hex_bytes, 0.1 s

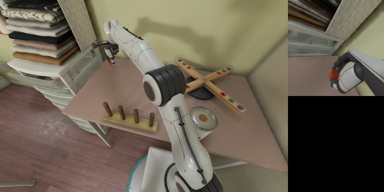R -236 465 695, -2 100 4, -50 -5 86, 32, tips 21 40 176, 34 94 178, 9 94 177, -14 61 79, -31 59 72. Camera 557, 0 78 63, 100 0 0

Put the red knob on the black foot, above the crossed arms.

751755761800800800E0380181A7F37F97E87F28007F37F3800800800800800800
